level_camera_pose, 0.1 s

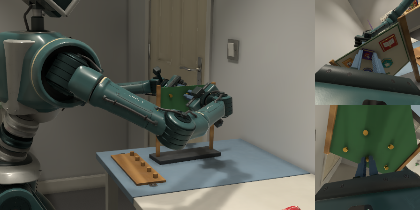R 115 289 1609, -44 0 90, -69 64 -34, 10. L 98 292 1637, 44 0 -90, -63 71 -32, 28. Base. Camera 522, 0 20 98, 100 -1 0
R529572652456500590431564466010 L524573659544500410437571468028 B500500500

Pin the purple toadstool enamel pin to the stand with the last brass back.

R529572653456501590431564466000 L525573659544500410436571469000
